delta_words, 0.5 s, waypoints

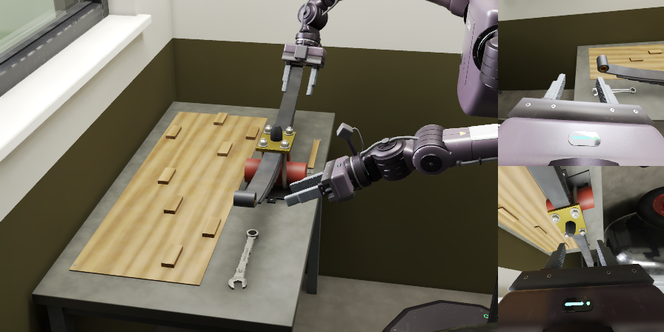R 127 708 1738, -21 83 -52, 93 1 -37, 60. L 86 701 1172, -89 43 12, 21 15 97, 60. Base. Camera 988, 0 48 88, 100 1 0

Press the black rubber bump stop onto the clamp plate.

done
